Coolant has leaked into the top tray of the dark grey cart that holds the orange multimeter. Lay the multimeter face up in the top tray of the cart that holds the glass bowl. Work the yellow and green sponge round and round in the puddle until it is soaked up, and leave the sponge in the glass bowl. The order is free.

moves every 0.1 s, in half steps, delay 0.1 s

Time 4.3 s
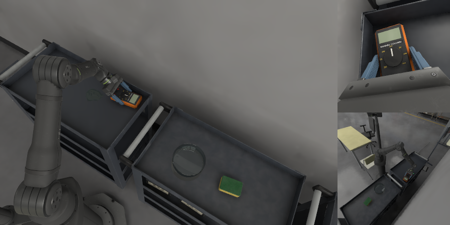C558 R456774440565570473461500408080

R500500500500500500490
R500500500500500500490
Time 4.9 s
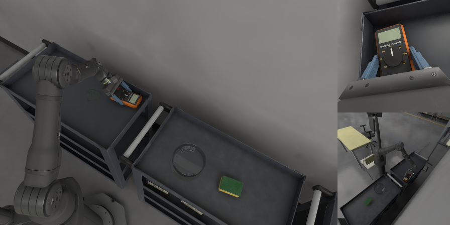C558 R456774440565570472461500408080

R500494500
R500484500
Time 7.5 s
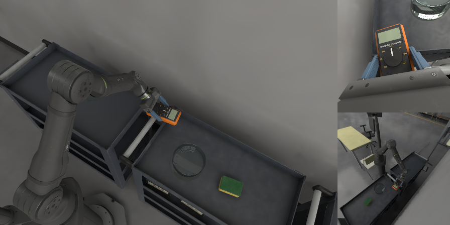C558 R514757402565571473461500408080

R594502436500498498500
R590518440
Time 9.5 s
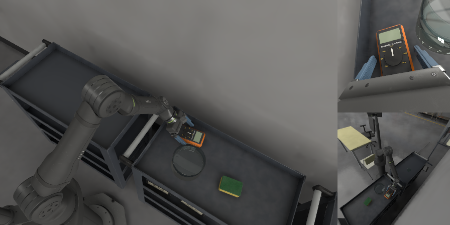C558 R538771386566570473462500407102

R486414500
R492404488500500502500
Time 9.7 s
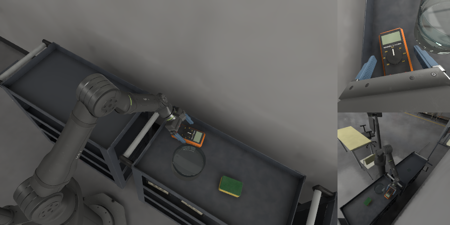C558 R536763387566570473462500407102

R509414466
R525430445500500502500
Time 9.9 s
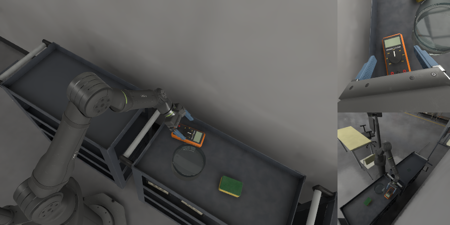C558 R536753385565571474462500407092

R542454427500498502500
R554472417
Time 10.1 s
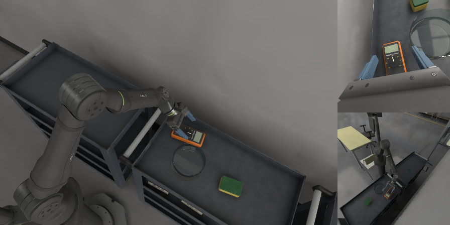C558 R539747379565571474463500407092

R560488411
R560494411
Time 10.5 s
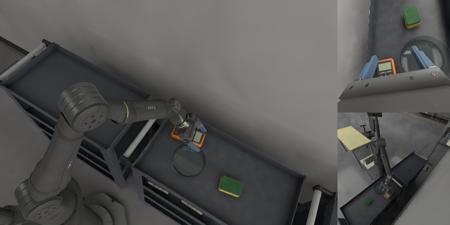C558 R553744358565572475464500407092

R562498410
R562500410502498500500
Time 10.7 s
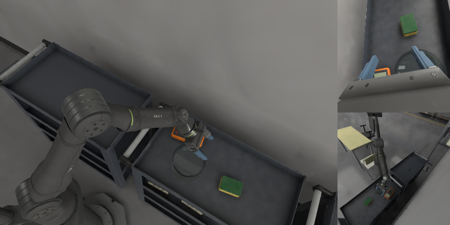C558 R558744351564572475464500407092

R562506412
R558518417
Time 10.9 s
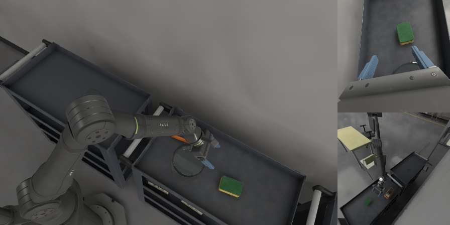C558 R564744341564573476465500406092

R552538427500500500500
R543556441500498502500
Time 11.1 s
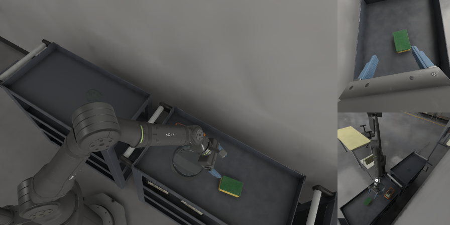C558 R570747333564573476465500406092

R533564459
R521564475
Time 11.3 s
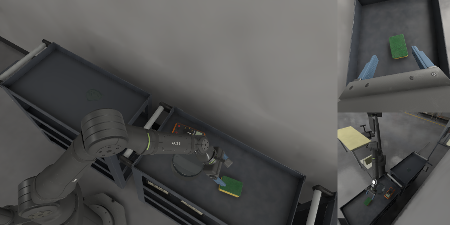C558 R575753327564574477466500406092

R510548490
R506534496
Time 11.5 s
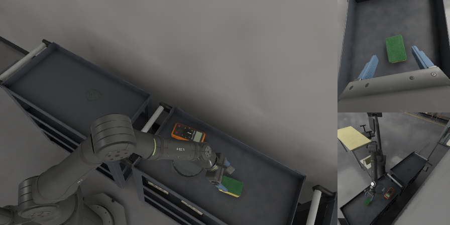C558 R576759325564574477466500406092

R502516500
hold
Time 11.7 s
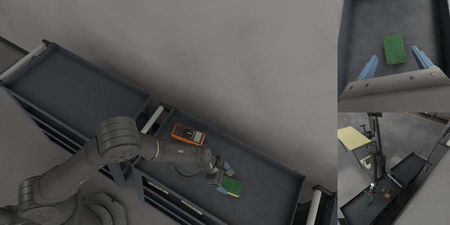C558 R577762325564573477466500406092

hold
hold
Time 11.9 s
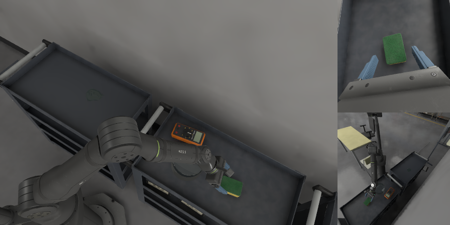C558 R577762325564573477466500406092

R504508500
R510520496500502500500
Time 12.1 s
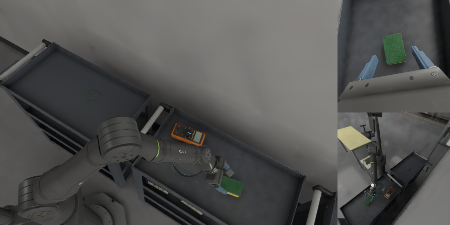C558 R577763325564573477466500406092

R518534492
R522540493
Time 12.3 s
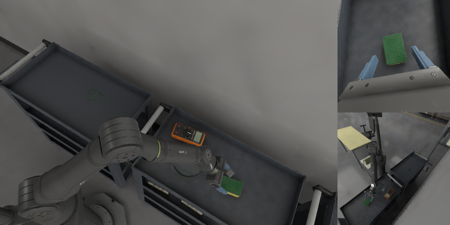C558 R579766324564573476465500406092

R522538493
R516530494500502500460
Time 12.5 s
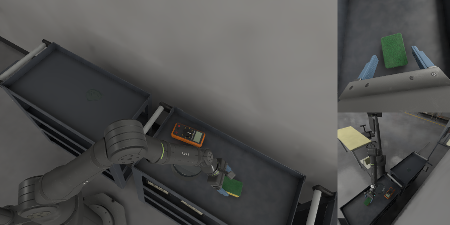C558 R581769324564573476465500406092

R512520494500502500460
R508512498498500500460
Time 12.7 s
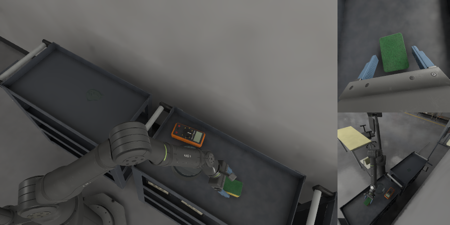C558 R582772323563573476464500407092

R504506498
R500502500500500500464
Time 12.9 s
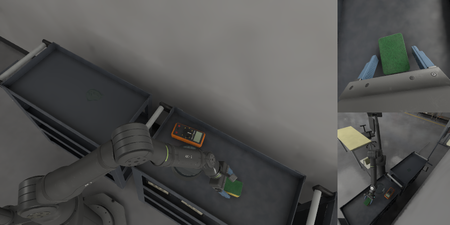C558 R583773323563573476465499406073

hold
hold
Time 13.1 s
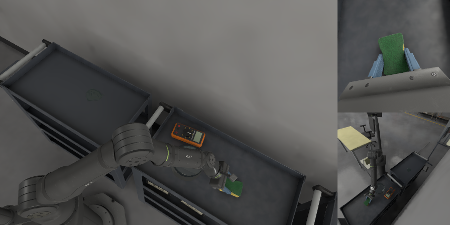C558 R583773323563573476464500407053

hold
hold
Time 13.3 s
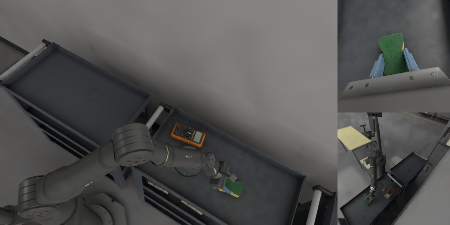C558 R583773323563573476464500407049

hold
R500494500
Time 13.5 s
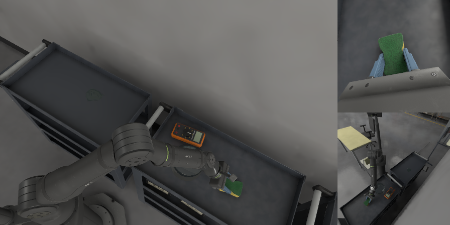C558 R583773323563573476464500407049

R500482500
R500462500
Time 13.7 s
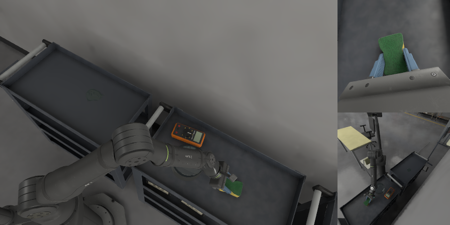C558 R583772323563573476464500407049

R500446500
R502430500
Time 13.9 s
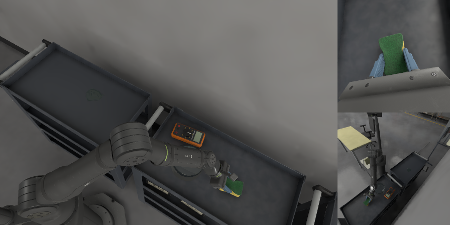C558 R583768323563573476464500407049

R500428500
R500440500
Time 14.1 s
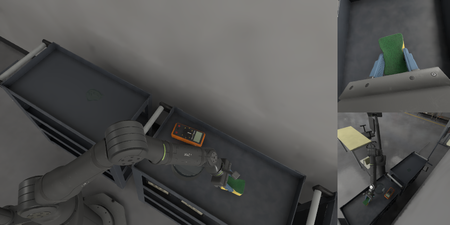C558 R583759323563573476464500407049

R500456500
R500478502
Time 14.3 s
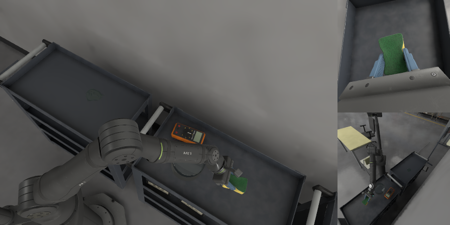C558 R583754323563573476464500407049

hold
hold
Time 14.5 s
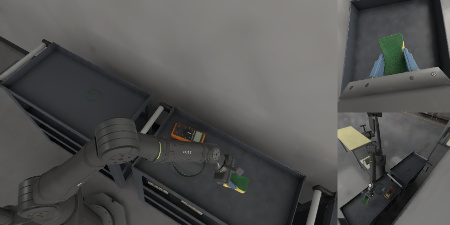C558 R583753323563573476465500406049

hold
R486494512500496500500
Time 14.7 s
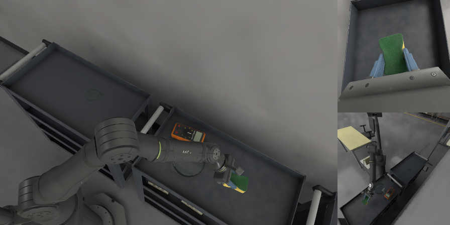C558 R583753323563573476464500407049

R467486525500494500500
R443476545500490498500
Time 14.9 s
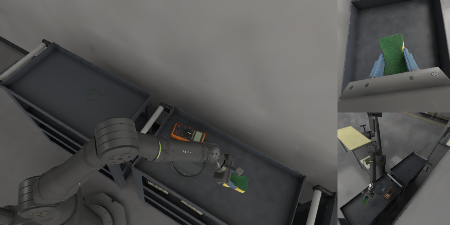C558 R581752324564573477466500406049

R427470558500488500500
R416464566500486500500
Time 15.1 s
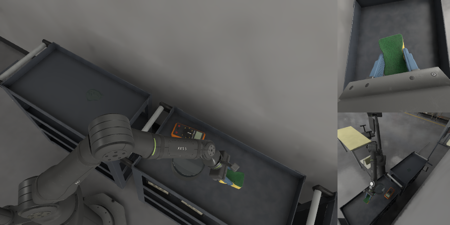C558 R575750329565573479469500405049

R412464566500486500500
R414466566500484500500
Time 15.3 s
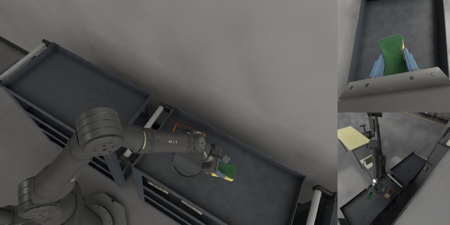C558 R566746336566573482474500403049

R412466568500484502500
R412466570500486502500
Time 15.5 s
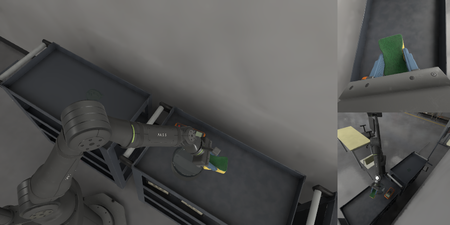C558 R557742343567573486480500402049

R414470566500486500500
R412476568500486500500
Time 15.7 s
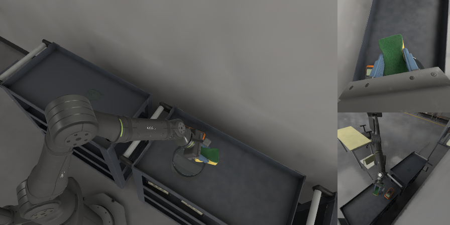C558 R548739350568573489485500401049

R410482570500484500500
R408488572500484502500
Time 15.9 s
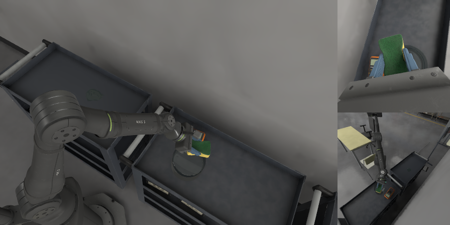C558 R538736357568573493490500401049

R410494570500486502500
R410500570500486502500
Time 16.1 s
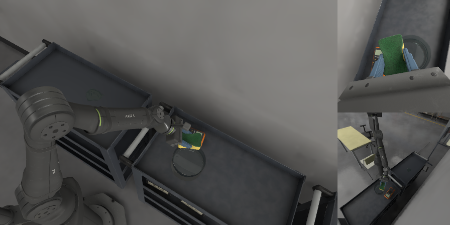C558 R529735364568573497495500400049

R408500572502484500500
R410502570502486500500
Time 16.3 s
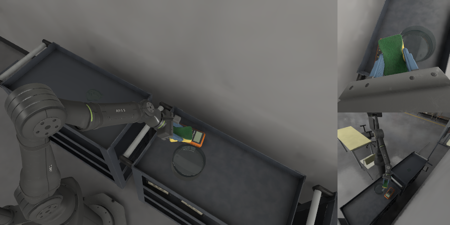C558 R517735374568573501502500400049

R410500570500486500500
R410502572500484502500
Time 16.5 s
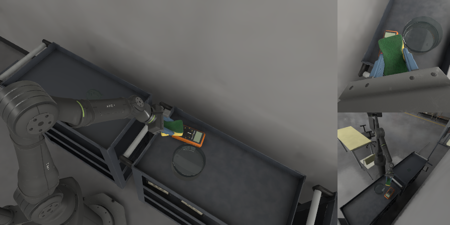C558 R510735379569573504506500400049

R406500572500484502500
R406500572500484500500
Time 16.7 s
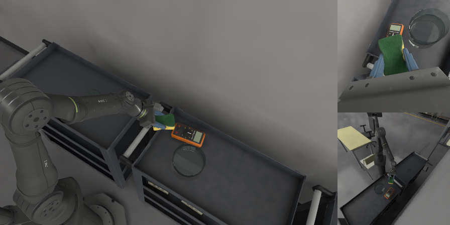C558 R501735386568573508511500401049

R408500572500486500500
R408502572500486502500
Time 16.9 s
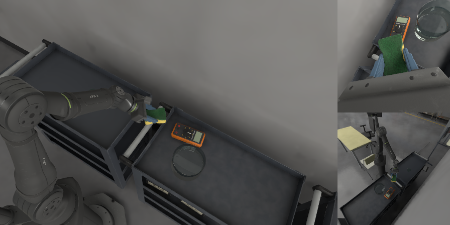C558 R491735394568573511517500401049

R410502570500486502500
R408500572500484500500
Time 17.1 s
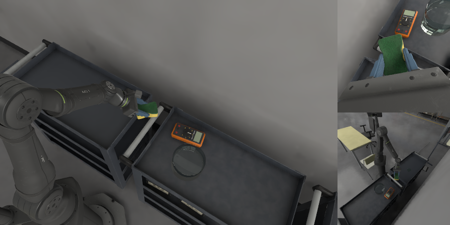C558 R481735401567573514521500402049

R408500572500484500500
R408500572502484502500
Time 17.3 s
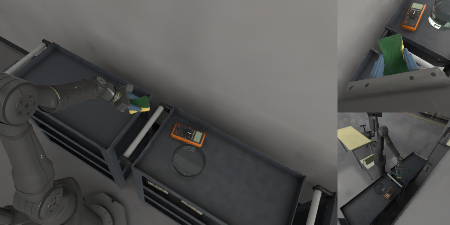C558 R472735408566573518527499404049

R408502572502484502500
R410500570500486500500
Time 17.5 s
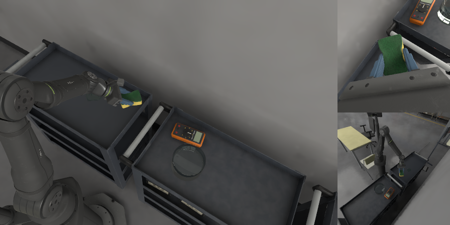C558 R462735416565573522532500405049

R408500570500486500500
R406500572500484500500
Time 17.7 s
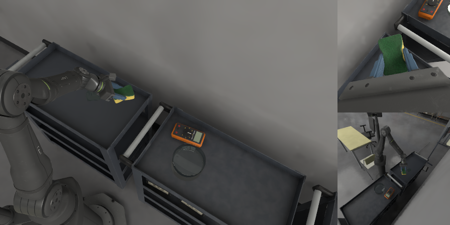C558 R453735423564573525536500407049

R408502570500484502500
R408504570500484502500
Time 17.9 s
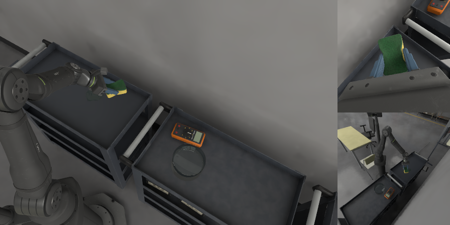C558 R443735430563573528542500409049

R408510570500486500500
R414524566500486500500
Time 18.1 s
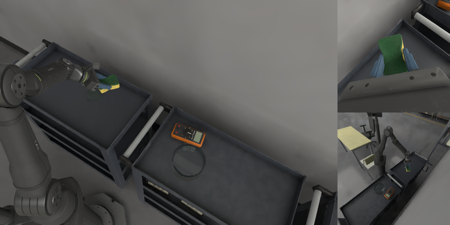C558 R431736439560573532547499412049

R425538558502486500500
R443542545502488502500
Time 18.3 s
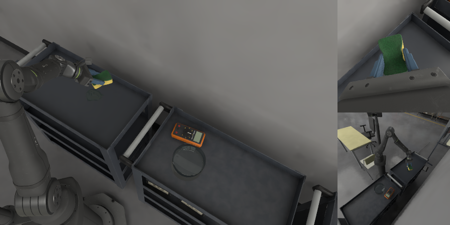C558 R423739445559573535551500414049

R461538529500490500500
R484522514
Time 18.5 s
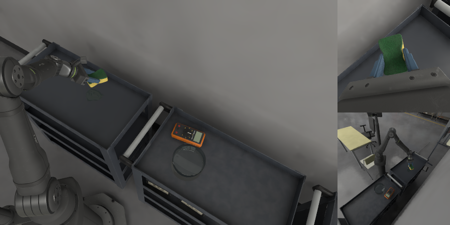C558 R419743448558573537554500416049

hold
hold
